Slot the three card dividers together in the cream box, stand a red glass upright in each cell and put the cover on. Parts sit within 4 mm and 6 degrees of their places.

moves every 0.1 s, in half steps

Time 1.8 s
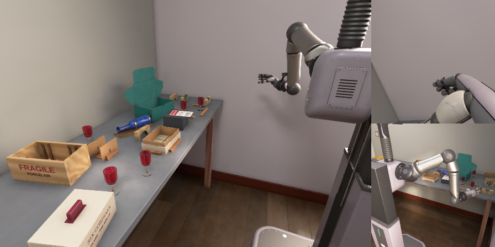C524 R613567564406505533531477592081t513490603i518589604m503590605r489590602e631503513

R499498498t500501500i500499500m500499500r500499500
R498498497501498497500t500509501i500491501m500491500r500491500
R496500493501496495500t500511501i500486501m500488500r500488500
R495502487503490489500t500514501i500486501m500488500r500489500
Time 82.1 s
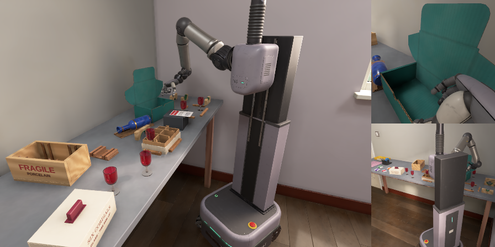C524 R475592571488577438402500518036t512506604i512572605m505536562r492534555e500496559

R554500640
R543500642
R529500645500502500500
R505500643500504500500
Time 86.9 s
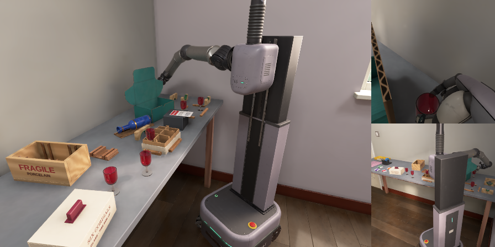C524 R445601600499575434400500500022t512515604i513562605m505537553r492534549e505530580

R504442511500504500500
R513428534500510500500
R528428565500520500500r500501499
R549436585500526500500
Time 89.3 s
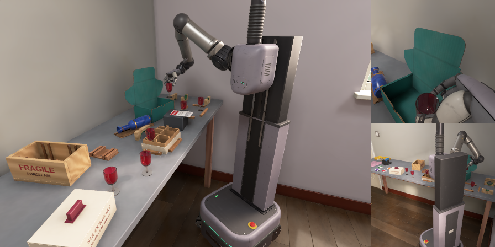C524 R476576571485575436403500523023t513515604i513562605m505537553r492536547e497491546

R501498497
B501504498
B504511495
B507521491
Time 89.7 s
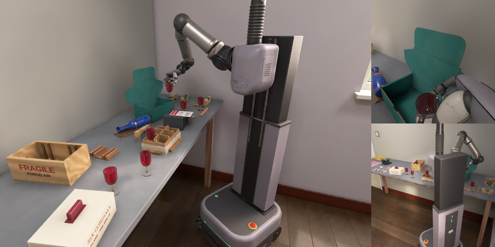C524 R477576571485575436403500523023t513515604i513562605m505537553r492536547e498491545

B510530488
B512538484
Rt502511498r500501500 B515545481
B517551478
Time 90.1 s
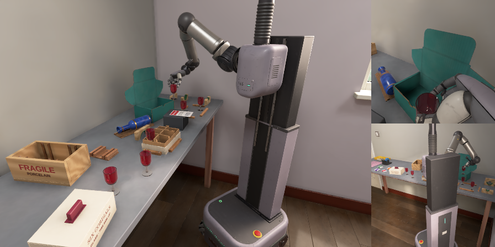C524 R484576560482575437404500527023t513515604i513562605m505537553r492536546e504491534

B519557475
B521562473
B522566472
B523568471
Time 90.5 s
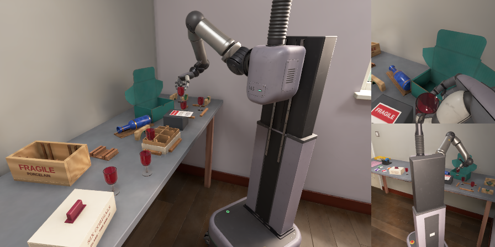C524 R496576542477575438406500534022t513515604i513562605m505537553r492536547e514491515

B524570470
B524570470
B524570470
B523568470
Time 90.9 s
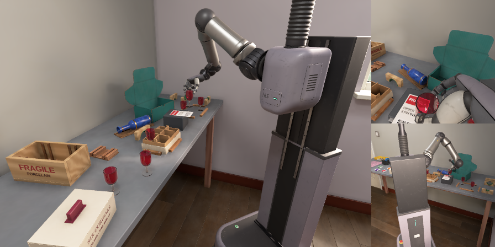C524 R508576521472575441409500542022t513515604i513562605m505537553r492536547e523491492

B523565471
B521561474
B519556476
B517551478
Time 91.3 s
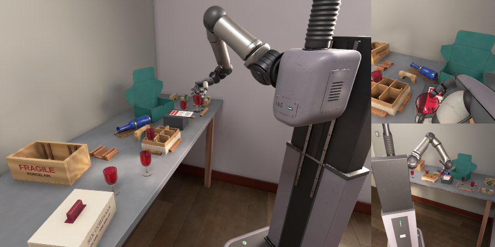C524 R516576501468576443413500549022t513515604i513562605m505537553r492536547e530491471

B515544481
B512537485
B509528488
B506520491
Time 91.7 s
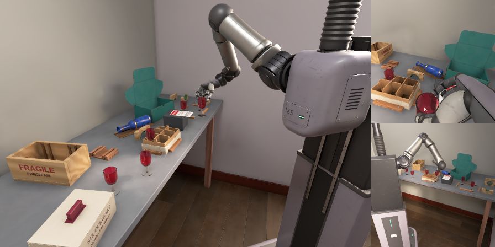C524 R521576488465576445415500553022t513515604i513562605m505537553r492536547e533491458

B503511495
hold
hold
hold
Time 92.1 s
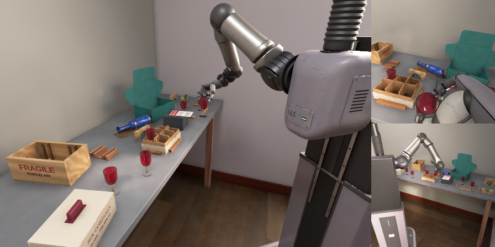C524 R522576486465575445416500554022t513515604i513562605m505537553r492536547e533491456

hold
hold
hold
hold
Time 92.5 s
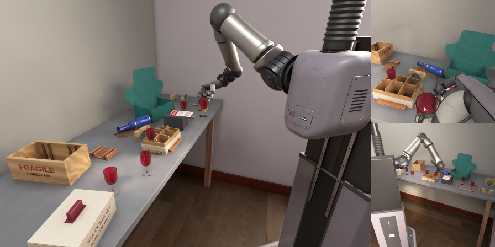C524 R522576486465575445416500554022t513515604i513562605m505537553r492536547e533491456

hold
R492498491500502500500
R483498482500504500500
R462498467500510500500
R441498451500516500500
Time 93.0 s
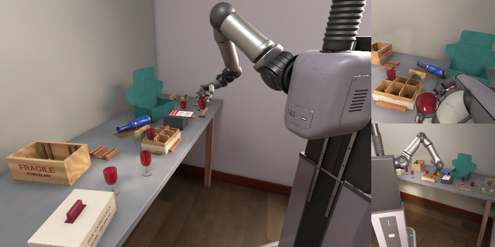C524 R520576484463575445417500555022t513515604i513562605m505537553r492536547e533490454

R417498433500520500500
R401500421502524499500
R391500413502526499500
R389500409502528499500t500510498i501490499
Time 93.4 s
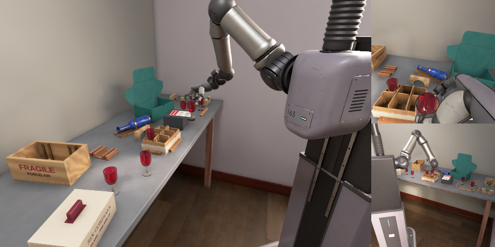C524 R505576474457576451424500565022t513515604i513562605m505537553r492536547e530485441

R390500407500528500500
R391500408500530500500
R398504411500528500500
R403512417500526500500
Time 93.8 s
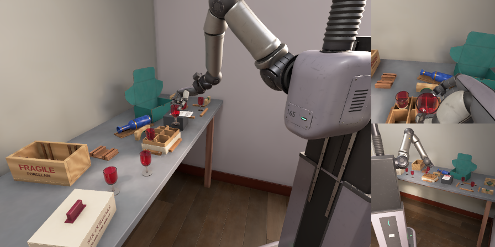C524 R488576460450576458435500576022t513516604i513563606m505537553r492536547e528482424

R417526428500522500500e476526410
R432538442500518500500e467540427
R455542462500512500500
R475538477
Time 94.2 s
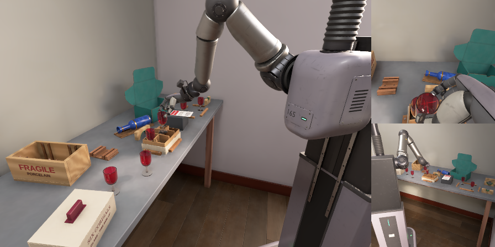C524 R475581450447576463443500582022t513516604i513563606m505537553r492536547e524487412

R492524491
hold
hold
hold
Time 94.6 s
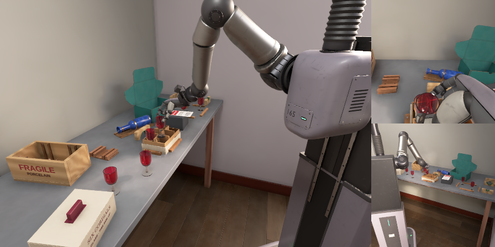C524 R474585450446576464444500583022t513516604i513563606m505537553r492536547e522490411

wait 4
R502498499
hold
hold
R503504498
R505512497503500501500
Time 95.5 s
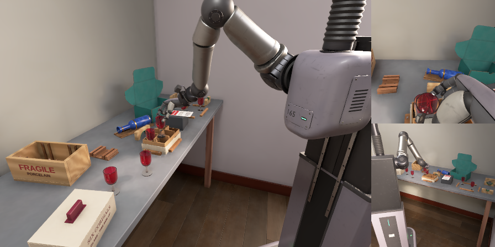C524 R474585450446576464444500583022t513516604i513563606m505537553r492536547e522490411

R505526497
R503538498
R503550498
R502558499
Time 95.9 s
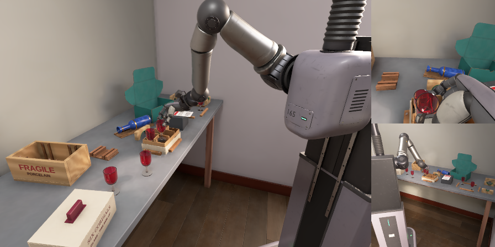C524 R475590449446576465444499583022t513516604i513563606m505537553r492536547e518494411

R502558499e467558503
R502554499
R502540499
R503528498t501507499i501492499
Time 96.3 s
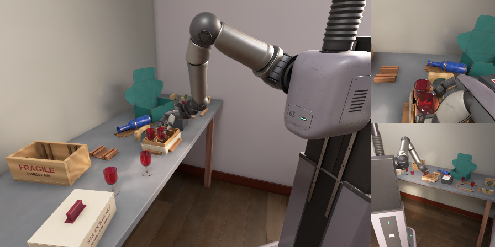C524 R475599449446576465444499583022t513516604i513563606m505537553r492536547e514503411

Rt500502500i500497500
Rt500499500i500501500
R502498499t500498500i500502500
Rt500497500i500503500
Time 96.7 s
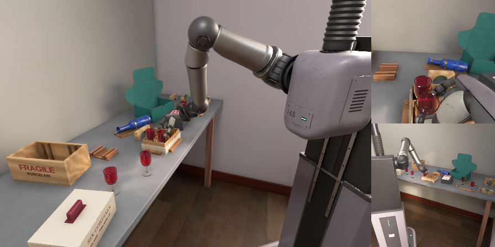C524 R475601449446576465444499583025t513514604i513565606m505537553r492536547e513504412

Rt500496500i500504500
Rt500493500i500507500m500499504r500499504
Rm500499506r500497505
Rm500500507r500498506
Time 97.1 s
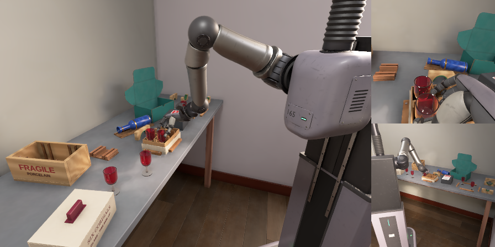C524 R475601450446576465444499583034t513507604i513571606m505536557r492534550e513504412

Rm500500505r500499505
Rm500500503r500500504e505484532
Rm500500502e511470567
Re519460600
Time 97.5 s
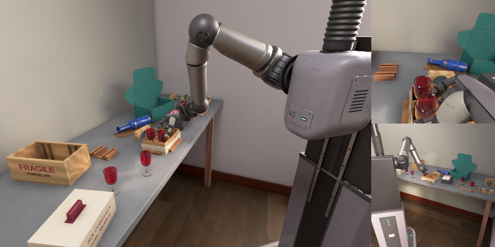C524 R475601450446576465444498583036t512506604i513572606m505536561r492534555e513503415

Re527462614
Re532468618
Re537476620
Re543486618
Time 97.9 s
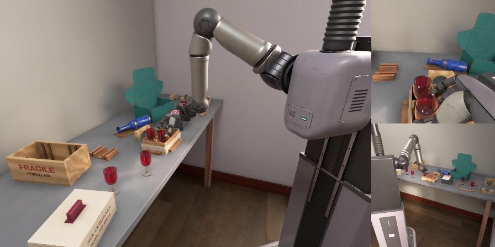C524 R475601450446576465444498583036t512506604i513572606m505536562r492534555e518497433

R501494497e543490602
R501484497e536486567
R499470491500502500500e529474522
R497450479502504499500
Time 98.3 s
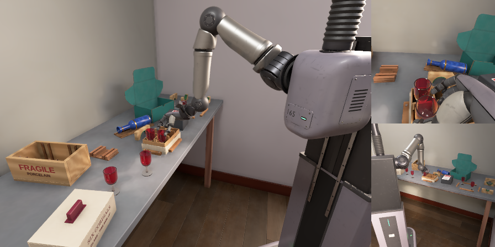C524 R475598449446576465445499583036t512506604i513572606m505536562r492534555e524495445

R490444455502510499500
R482452421501518497500
R475470390501524497500
R470486369501528497500
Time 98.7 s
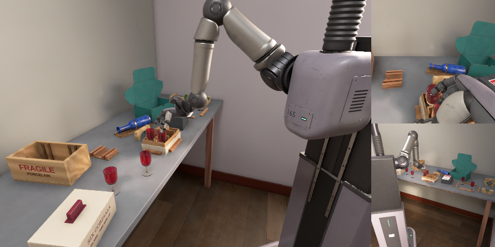C524 R472591438444577471453499588036t512506604i513572606m505536562r492534555e525488433

R471496359501530497500
R471500359498530497500
R474504364498530497500
R480508378498526497500
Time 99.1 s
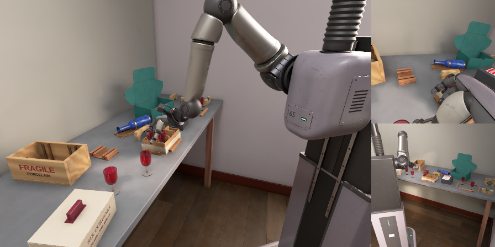C524 R466591417441578480467499594036t512506604i513572606m505536562r492534555e524488409

R485514402498522497500e501524423
R492522438e491526461
R496522470
hold
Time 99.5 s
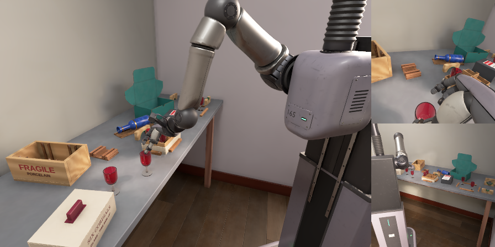C524 R465594407440579484475500597036t512506604i513572606m505536562r492534555e523492399

hold
hold
hold
R502506499
R501514502
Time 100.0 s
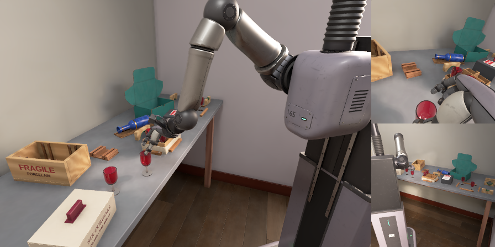C524 R465595407440579484474500597036t512506604i513572606m505536562r492534555e523493399

R501526502
R501534502t500505500i500498499
R501534502t500506500
R503528501i500496500
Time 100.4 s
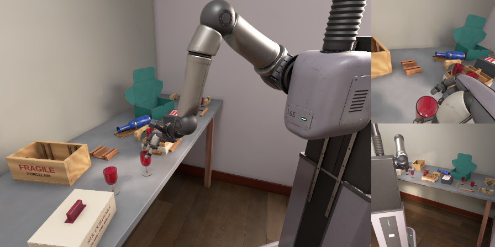C524 R465600407441579484474500597032t513510604i513570605m505536562r492534555e520497399

R503516501t500504500i500494500
Rt500504500
R502502499t500504500i500495500
Rt500504500i500495500
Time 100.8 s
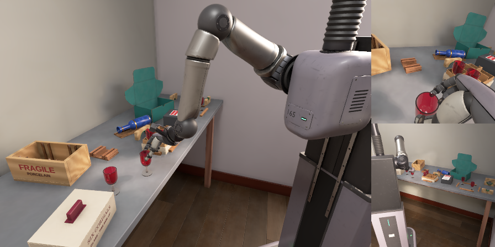C524 R465602407440579484475500597025t513513604i513565605m505536562r492534555e519499399

Rt500501500i500499500
Rt500505499i500495499m500500499r500500499
Rt501509499i501491499m500500497r500500497
hold
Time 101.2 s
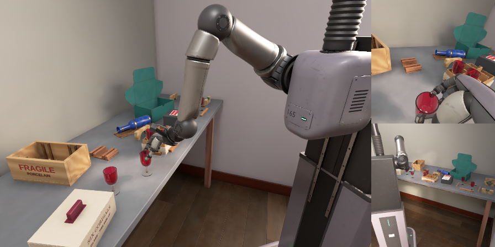C524 R465602407440579484475500597023t513515604i513563605m505537560r492534553e519499399

R502496499t500510499i501490499m500500497
R502488499t500511498i501489498m500500497r500500498
R502476499r500500498
R502450499m500500497r500500498
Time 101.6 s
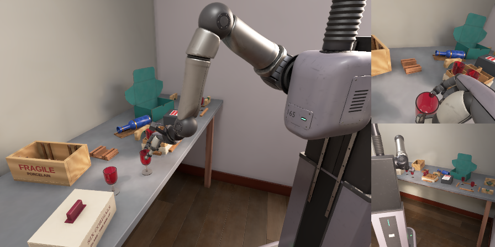C524 R465600407440579484474500597022t512515604i513563605m505537557r492534551e520498399

R502424499
R502394503501498502500m500500498r500500498
R501378513m500500498
R504388546501490502500
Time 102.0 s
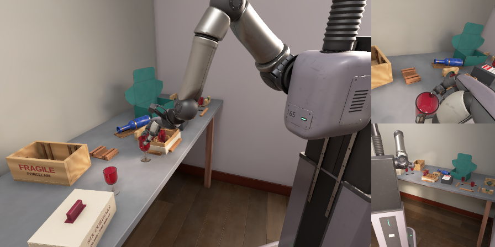C524 R465585408440578484474500596022t512515604i513563605m505537554r492534549e527487401

R506412582500484500500m500501498r500501498
R506446614500478500500
R507474632500474500500
R508490641500474500500
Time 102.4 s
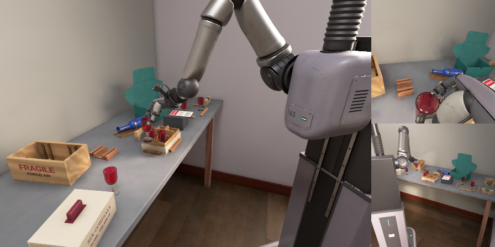C524 R465576423442578478464500593023t512515604i513563605m505538553r492535547e534478416

R509498643500472500500t502510498r500501499
R509500643500472500500
R511500642500472500500
R510502640502472499500
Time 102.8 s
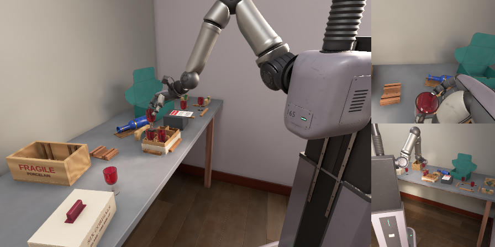C524 R466576448446578468449500586023t513515604i513563605m505538553r492536546e539478442

R510506633502474499500e561536629
R508524609503478501500e536544597
R507542579503484501500e509546567
R506550545e487540538
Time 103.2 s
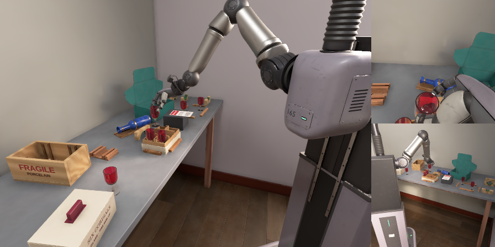C524 R467580465451578463440500580023t513515604i513563605m505538553r492536546e546484460

R502542520e481530518
R501526506e482518506
R500512500500500500500e489510502
Re496504500
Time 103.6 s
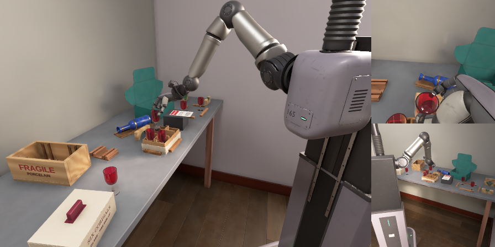C524 R468584466451579462439500579023t513515604i513563605m505538553r492536546e543488462

hold
hold
hold
R502504496
R502512496501498502500
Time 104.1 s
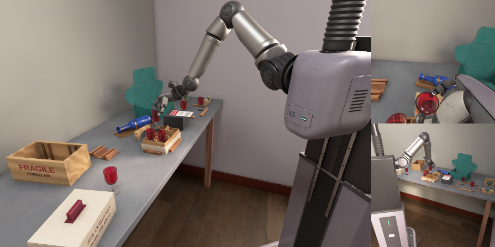C524 R467585466451579462439500579023t513515604i513563605m505538553r492536546e543488462

R502526496
R501538497
R502552499
R502560499
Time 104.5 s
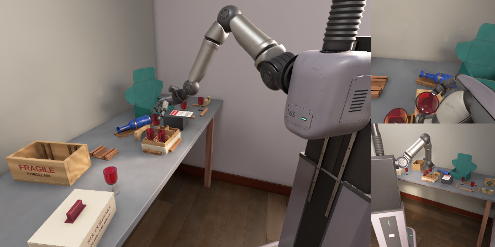C524 R468590466451578462438499579023t513515604i513563605m505538553r492536546e541493464

R502560499
R502554499
R502540499
R501528497t500508499i500492499
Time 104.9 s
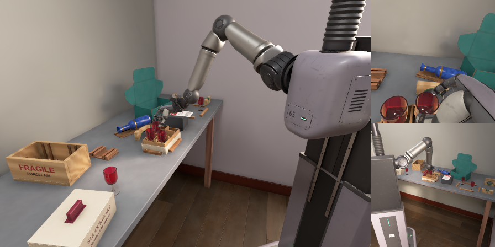C524 R468599466451578462438499578023t513515604i513563605m505538553r492536546e537500467

Rt500503500i500497500
R501504497t500499500i500501500
Rt500498500i500502500
Rt500497500i500503500
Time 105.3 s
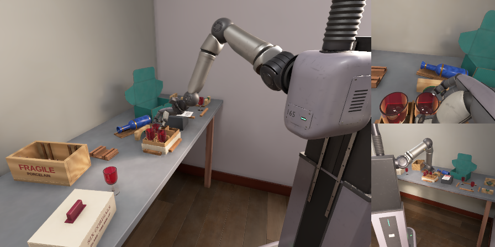C524 R468601466451578462438499579025t513514604i513564606m505538553r492536546e537502468

Rt500496500i500504500
Rt500493500i500507500m500499504r500499504
Rm500498506r500498506
Rm500498506r500498507
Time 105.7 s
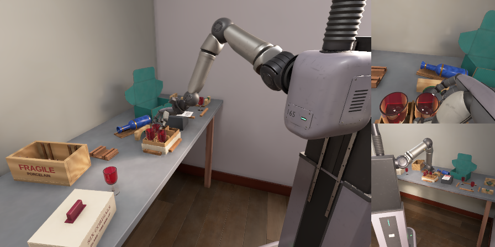C524 R468601466451578462438499579034t512508604i512571606m505536556r492535550e537502468

R502496499m500500505
R502488499m500501504r500500503
R501476497
R495460484500502500500
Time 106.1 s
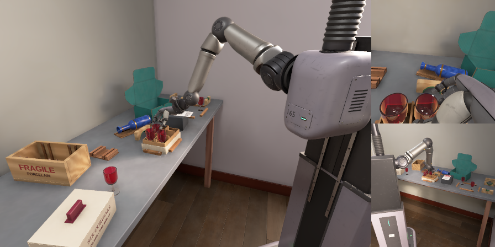C524 R468600466451578462438499579036t512506604i512572606m505536562r492534555e537500468

R491448464r500500501
R480452430500506500500
R472462400500508500500
R464478378500510500500
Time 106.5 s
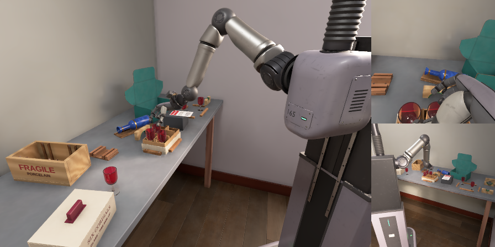C524 R466593460450578463440499580036t512506604i512572606m505537562r492534555e535493459

R462490367500510500500
R462496363498510501500
R464500362498510501500
R464500362498510501500
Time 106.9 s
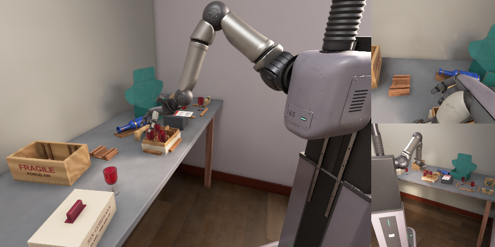C524 R459591438447578466445499583036t512506604i512572606m505537562r492534555e525491442

R464500362498510501500
R464500362498510501500
R464500362498510501500
R464500362498510501500
